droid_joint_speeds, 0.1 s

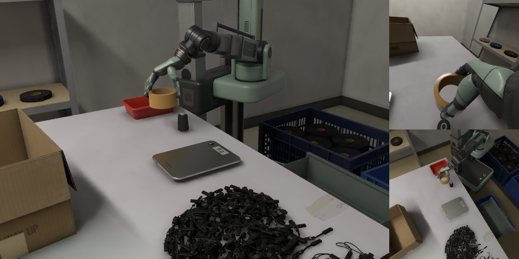R joints 78 105 80 80 -30 -72 82, 112 -672 895, 21 -38 -90, -87 -49 0, 96, tips 16 -10 123, 21 106 124, 4 99 126, -12 101 122. Torso joints 419. Camera 1012 -1543 1269, -61 70 -38, 76 65 -3

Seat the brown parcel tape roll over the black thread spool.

[-0.35, -0.02, -0.014, -0.013, -0.26, -0.28, 0.47, 0.14, 0.000, 0.000, 0.000, 0.000, 0.000, 0.000, 0.000, 0.000, 0.000, 0.000, 0.000, 0.000, 0.000]
